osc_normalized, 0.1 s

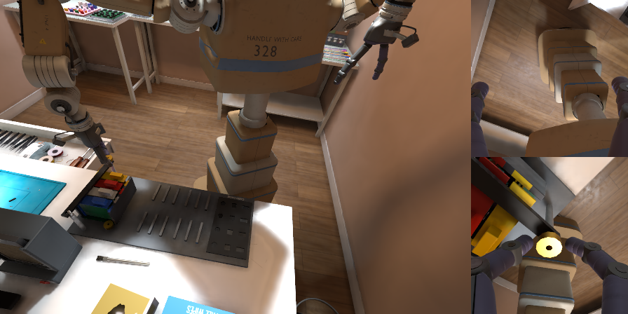R 89 -586 122, -3 13 -99, -99 -16 0, 33, tips 0 -26 146, 0 24 146. L 281 144 438, 0 0 -100, 0 -100 0, 126, tips 0 75 146, 0 -74 147. Base. Camera 682 -431 689, -61 33 -72, 38 92 11

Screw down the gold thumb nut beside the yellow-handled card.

[0.000, 0.000, 0.000, 0.000, 0.000, 0.000, 0.43, 0.000, 0.000, 0.000, 0.000, 0.000, 0.000, 0.000, 0.000, 0.000, 0.000, 0.000, 0.000, -1.00, 0.000, 0.000, 0.000, 0.000, 0.000, 0.000, 0.000, 0.000, 0.000]
